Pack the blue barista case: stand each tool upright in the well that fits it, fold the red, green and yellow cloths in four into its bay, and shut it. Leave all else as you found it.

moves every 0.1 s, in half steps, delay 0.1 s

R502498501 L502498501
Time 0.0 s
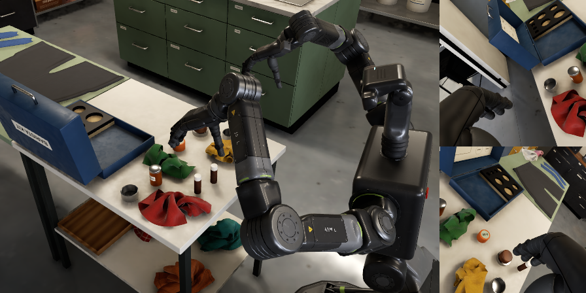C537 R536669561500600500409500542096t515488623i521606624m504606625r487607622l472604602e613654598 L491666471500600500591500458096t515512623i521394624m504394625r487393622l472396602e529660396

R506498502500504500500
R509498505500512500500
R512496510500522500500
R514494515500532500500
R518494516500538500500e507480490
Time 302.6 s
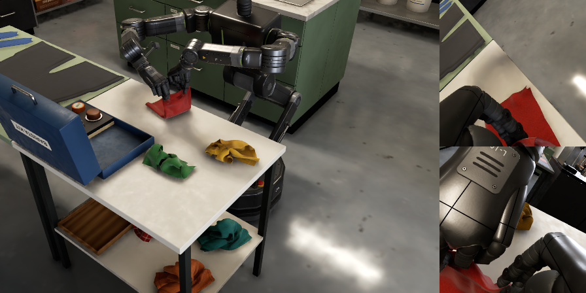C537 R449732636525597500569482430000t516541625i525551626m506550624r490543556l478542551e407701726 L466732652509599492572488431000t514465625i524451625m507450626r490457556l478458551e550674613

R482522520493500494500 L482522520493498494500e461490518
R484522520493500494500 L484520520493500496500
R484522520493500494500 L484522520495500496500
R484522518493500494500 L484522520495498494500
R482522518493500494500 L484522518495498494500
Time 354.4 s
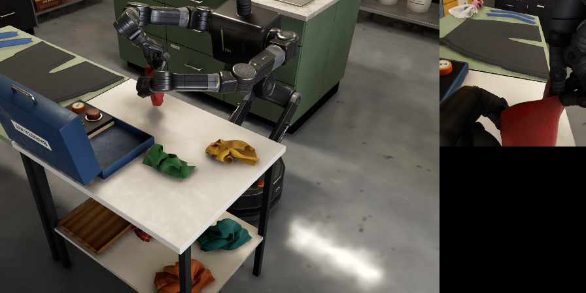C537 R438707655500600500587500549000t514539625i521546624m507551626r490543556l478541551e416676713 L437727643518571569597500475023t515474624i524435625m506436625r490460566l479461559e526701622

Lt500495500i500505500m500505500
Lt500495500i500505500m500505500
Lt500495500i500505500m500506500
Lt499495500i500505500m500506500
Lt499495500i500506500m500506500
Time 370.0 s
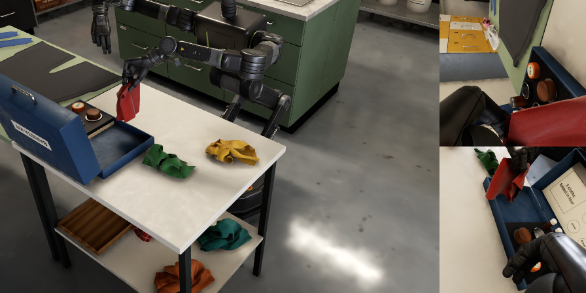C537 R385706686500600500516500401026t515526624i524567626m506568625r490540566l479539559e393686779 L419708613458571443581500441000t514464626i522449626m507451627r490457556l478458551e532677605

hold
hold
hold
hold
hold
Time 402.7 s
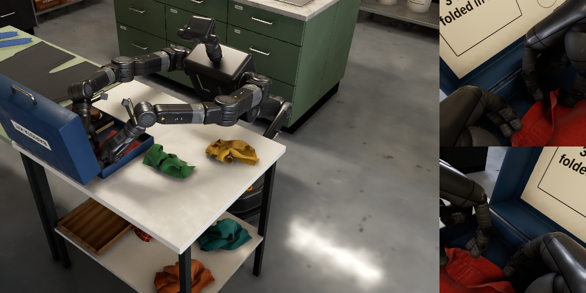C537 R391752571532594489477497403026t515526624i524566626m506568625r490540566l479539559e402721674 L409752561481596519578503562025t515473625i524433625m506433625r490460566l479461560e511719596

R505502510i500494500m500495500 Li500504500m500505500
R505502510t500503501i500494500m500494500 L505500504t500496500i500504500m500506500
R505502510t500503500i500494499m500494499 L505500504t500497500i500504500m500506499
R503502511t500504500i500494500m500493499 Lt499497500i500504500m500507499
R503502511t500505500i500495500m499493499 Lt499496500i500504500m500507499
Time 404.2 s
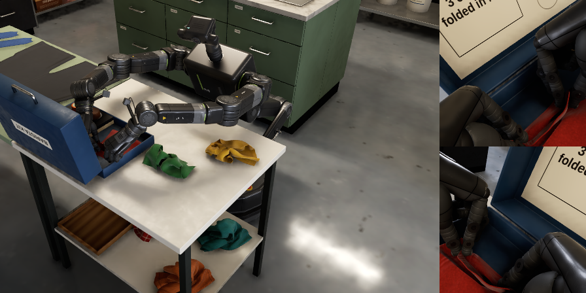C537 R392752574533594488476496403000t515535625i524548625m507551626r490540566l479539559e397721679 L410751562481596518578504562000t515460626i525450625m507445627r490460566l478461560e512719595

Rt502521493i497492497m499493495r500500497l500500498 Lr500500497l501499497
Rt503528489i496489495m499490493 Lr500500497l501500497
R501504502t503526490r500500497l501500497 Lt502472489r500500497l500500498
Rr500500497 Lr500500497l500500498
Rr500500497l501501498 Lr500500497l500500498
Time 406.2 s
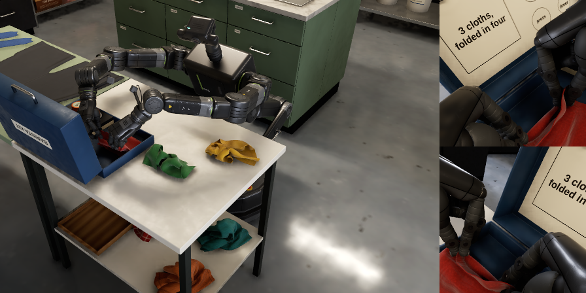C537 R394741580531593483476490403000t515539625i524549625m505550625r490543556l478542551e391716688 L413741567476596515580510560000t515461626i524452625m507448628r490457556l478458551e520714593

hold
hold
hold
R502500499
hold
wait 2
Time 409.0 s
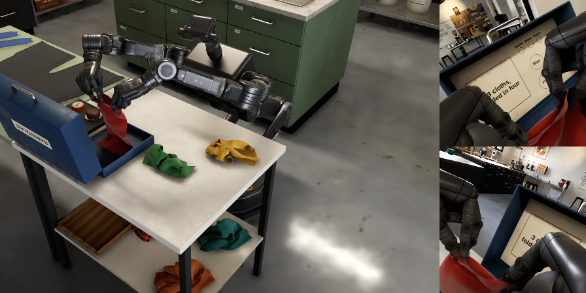C537 R396706590525587459478463409000t515539625i524549625m505550624r490543556l478542551e387707703 L415707577456590502577537553000t514461626i524453625m507448628r490457556l478458551e529701595

R482458482484500504500 L483458480492500512500
R481458480484500504500 L481460478492500512500
R478464475486500504500e514494473 L481464474492498512500
R477468471486500504500 L478470469492498512500e472500511
R476470468487500502500 L476472468493500510500
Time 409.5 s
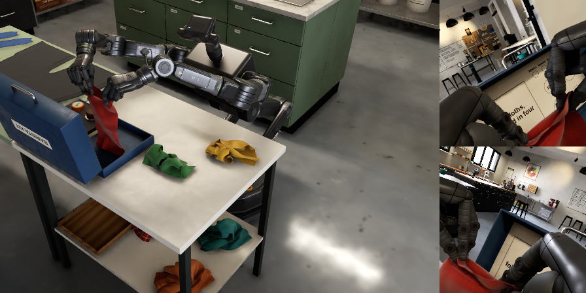C537 R391696584523582448479451415000t515539625i524549625m505550624r490543556l478542551e389706699 L409696571446584495572549550000t514461626i524453625m507448628r490457556l478458551e524701596

R477470471489500503500 L477470471493500510500
R482476476491500504500 L482476476493500508500
R489482482493500502500 L487482482494500507500
R494490492496502501500 L494488492496500505500
hold
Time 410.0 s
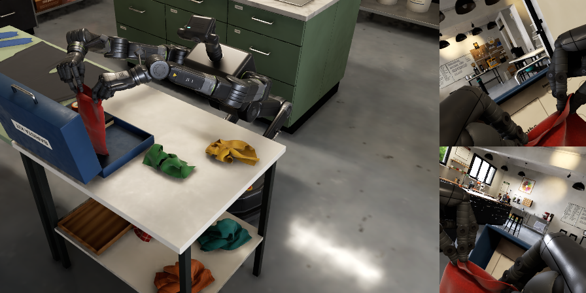C537 R385690576521578441481444420000t515539625i524549625m505550624r490543556l478542551e394705691 L403690563440580491568556546000t514461626i524453625m507448628r490457556l478458551e517701599

L504498501
hold
hold
hold
hold
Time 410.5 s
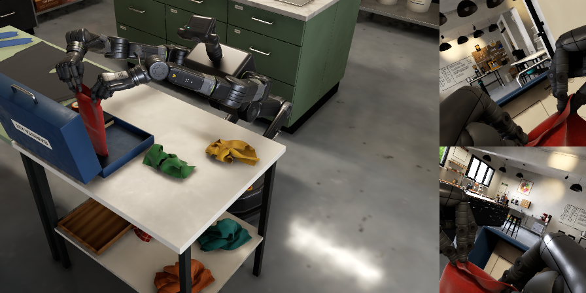C537 R384690576520577440480443420000t515539625i524549625m505550624r490543556l478542551e394705690 L403690562439579490567558546000t514461626i524453625m507448628r490457556l478458551e516701599

hold
hold
hold
hold
hold
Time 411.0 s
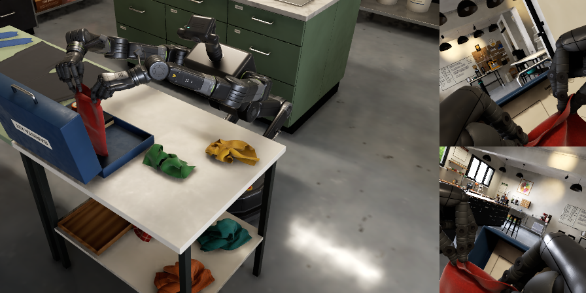C537 R384690576520577440480443420000t515539625i524549625m505550624r490543556l478542551e394705690 L403690562439579490567558546000t514461626i524453625m507448628r490457556l478458551e516701599

hold
hold
hold
hold
hold
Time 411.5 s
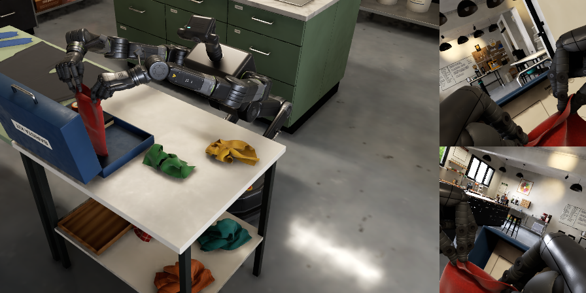C537 R384690576520577440480443420000t515539625i524549625m505550624r490543556l478542551e394705690 L403690562439579490567558546000t514461626i524453625m507448628r490457556l478458551e516701599

hold
hold
R502502499 L502502501501500498500
R501508498502500501500 L501508498
R497516495502500499500 L497516497503500497500
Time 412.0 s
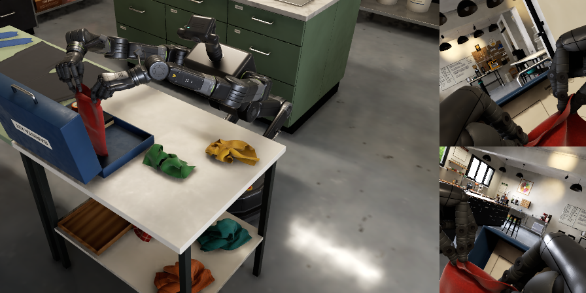C537 R384690576520577440480443420000t515539625i524549625m505550624r490543556l478542551e394705690 L403690562440579490568557546000t514461626i524453625m507448628r490457556l478458551e516701599

R497520495504500499500 L497520497503500497500
R504524501507500498500 L501522502504500495500
R511524512507500498500 L509524511504500495500
R517522521507500498500 L517524520504500493500
R517522526509500498500 L520524525504500493500
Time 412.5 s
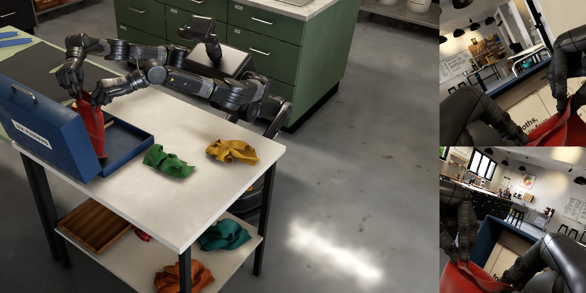C537 R384696575522580444480447418000t515539625i524549625m505550624r490543556l478542551e393707690 L403696562443582493570553548000t514461626i524453625m507448628r490457556l478458551e516703599

R520524525509500498500 L522524525504500493500
R522526525509500498500 L519526526507500492500
R520526525509500498500 L519526526507500492500e517502492
R519524526511498497500 L519524526504500493500e519500493
R521524527511498497500 L521524527504500493500e517500492
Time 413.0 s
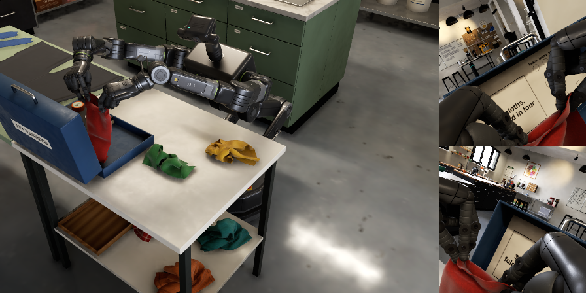C537 R389703582523583449479453414000t515539625i524549625m505550624r490543556l478542551e389709697 L407703568448586497573546550000t514461626i524453625m507448628r490457556l478458551e522703596

R522524525509500498500 L520524525507500492500e512504493
R520526525509500498500 L518524524507500492500e508506494
R518524524509500498500 L517524526505500491500e513504498
R520522525509500498500e493500517 L519524526504500493500e514502496
R519522526509500498500e494498515 L519524526504502493500
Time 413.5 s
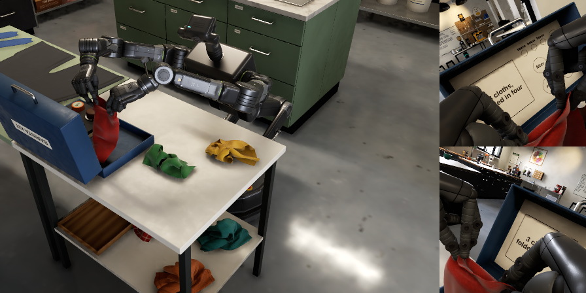C537 R393710588525587457478461410000t515539625i524549625m505550624r490543556l478542551e386710703 L412710575454589500576539553000t514461626i524453625m507448628r490457556l478458551e527703594

R521522527509500496500e494502515 L520524525507502492500
R522524525509500496500e494506515 L519522526507500492500
R520528525509500498500e493506508 L519526526505500491500
R518526524509498498500e494506513 L520526525504500493500
R518524524509498498500 L520526525506500493500
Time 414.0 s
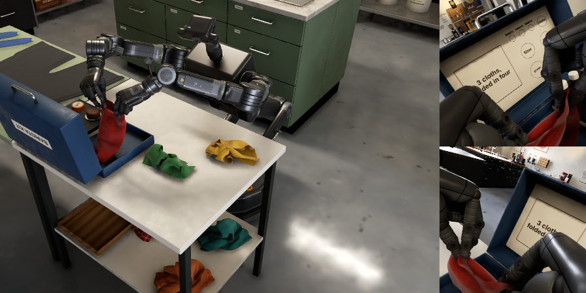C537 R398717595526589463477469408000t515539625i524549625m505550624r490543556l478542551e384710708 L417717581460592504578531554000t514461626i524453625m507448628r490457556l478458551e531703593

R522520525509500496500 L519520526506500493500
R521526527511500497500 L519526526505500491500
R520526525511500499500 L518526524505500491500
R520524525509500498500 L518526524505500491500
R518524524509500498500 L520524525506500493500
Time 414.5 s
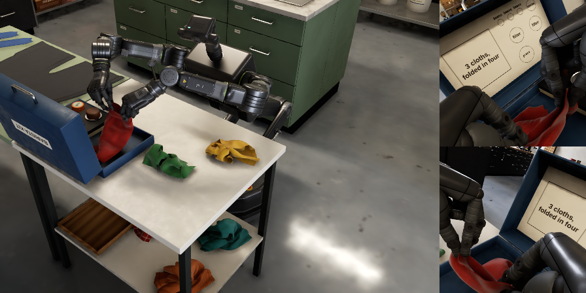C537 R403724601528592471477477405000t515539625i524549625m505550624r490543556l478542551e382711712 L421724588467594509580523555000t514461626i524453625m507448628r490457556l478458551e534704592

R515520521507500498500 L517518521504500495500
R513514514506500500500 L512512516504500495500
R508506509 L506506508
hold
hold
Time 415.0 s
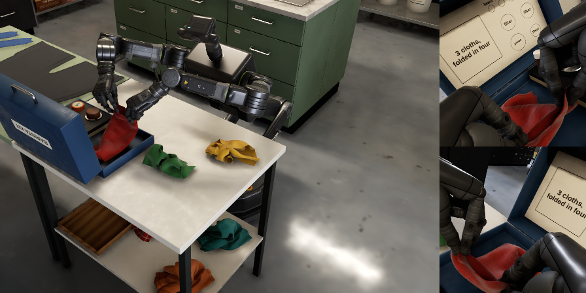C537 R406729605529593476477483404000t515539625i524549625m505550624r490543556l478542551e381712714 L424729592471595512581517556000t514461626i524453625m507448628r490457556l478458551e536705592

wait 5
L502496501
hold
hold
hold
R507498506501500498500 L507500506
R509500511 L509502511501500498500
R513502518502500499500 L514504517501500496500
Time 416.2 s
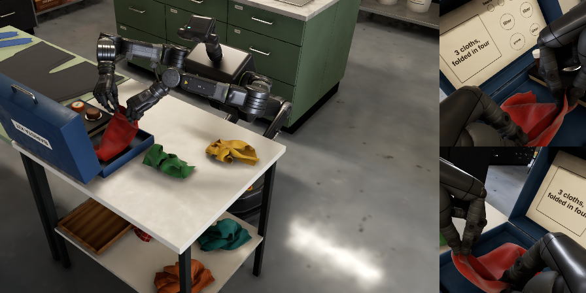C537 R406729606530593477477483404000t515539625i524549625m505550624r490543556l478542551e381712715 L425729593471595512581517556000t514461626i524453625m507448628r490457556l478458551e536705592

R516504523504500499500 L517504520503500497500
R519506526506500500500 L519504522503500497500
R519506526504500499500e499494512 L519504522503500497500e508496500
R517506526504500499500 L520506525503500497500e508492502
R517504526504500499500 L521506523504500495500
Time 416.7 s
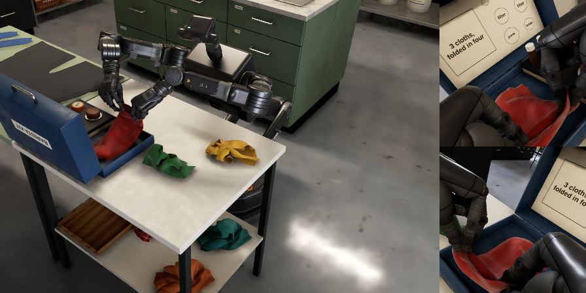C537 R410731612530593480476487404000t515539625i525549625m505550624r490543556l478542551e381712718 L429731598474596514581513556000t514461626i524453625m507448628r490457556l478458551e538704592

R518506524506500500500 L519508522
R518506524504500499500 L517506521501500496500
R515504521504500499500 L516504517501500496500
R512500516 L513500514
R508498509 L508500507502500499500t502481494
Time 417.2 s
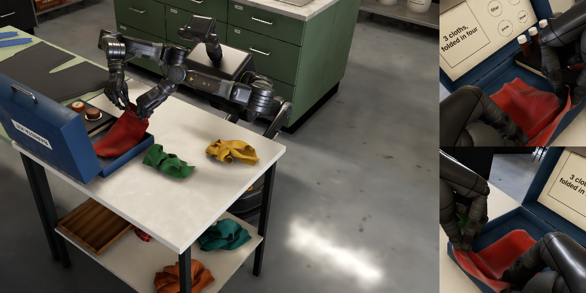C537 R414733618531594484476491403000t516539625i525549626m505550624r490543556l478542551e380711722 L433733603478596516582510557000t514461626i524453625m507448628r490457556l478458551e540703592

Lt502479493i497507497m498511494
Lt502482495i498505498m498510495
L502498501m499510495
Lt502480494i498506498m500511495
Lt502478492i497507497m499512493
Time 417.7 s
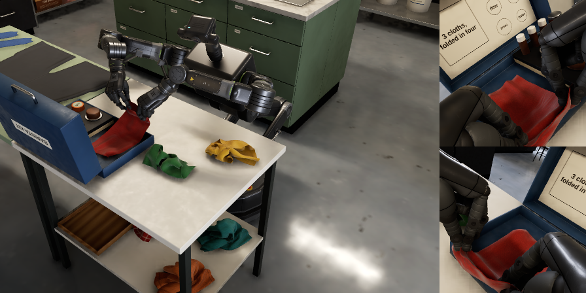C537 R415733618531594484476491403000t516539625i525549626m505550624r490543556l478542551e380711722 L433733603478596517582509557000t514460626i524453625m507448628r490457556l478458551e541703592

R499496498 L499496498t502479493i497507497m498512494
R493492490499502502500 L495492490499502502500t502483495i498506498m499510495
R485488479501502504500 L487488480t502480493i498507497m500511494
R482482470500504506500 L480484469501502504500t502478493i498508497m499512494
R477480464498506508500 L477480464500504506500t502476491i497508496m497513493
